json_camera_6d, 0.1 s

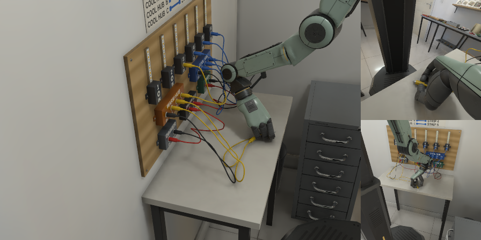R 316 55 1353, 40 72 57, 17 55 -82, 0, tips 23 44 127, 25 69 129, 8 52 78, -13 49 70. Base. Camera 780, -6 -85 -53
{"arm": {"position": [0.316, 0.055, 1.353], "rotation": [0.899, -0.428, -0.095, 0.174, 0.546, -0.819], "gripper": 0.000, "thumb": [0.023, 0.044, 0.127], "index": [0.025, 0.069, 0.129], "middle": [0.008, 0.052, 0.078], "ring": [-0.013, 0.049, 0.070]}, "base": [0.000, 0.000, 0.000]}

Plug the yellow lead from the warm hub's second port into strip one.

{"arm": {"position": [0.316, 0.049, 1.350], "rotation": [0.899, -0.428, -0.095, 0.174, 0.547, -0.819], "gripper": 0.000, "thumb": [0.024, 0.054, 0.122], "index": [0.027, 0.060, 0.124], "middle": [0.008, 0.053, 0.076], "ring": [-0.013, 0.050, 0.068]}, "base": [0.000, 0.000, 0.000]}
